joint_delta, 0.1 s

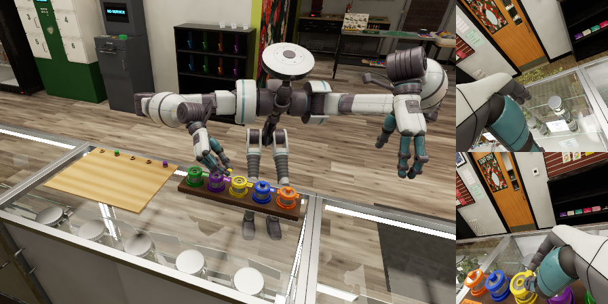R joints -46 97 99 124 82 -48 84, 702 -288 120, 25 71 -65, 94 -33 0, 3, tips 21 43 153, 24 75 155, 9 56 79. L joints 146 39 -73 87 76 -95 45, 832 173 264, 0 0 -100, -100 0 0, 119, tips 21 14 152, 30 -130 154, 6 -130 154. Torso joints 282. Base. Camera 1462 -301 678, -84 2 -54, 1 100 2

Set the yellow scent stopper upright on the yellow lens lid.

R500508494503482504517497t501506499i501494498m500500500
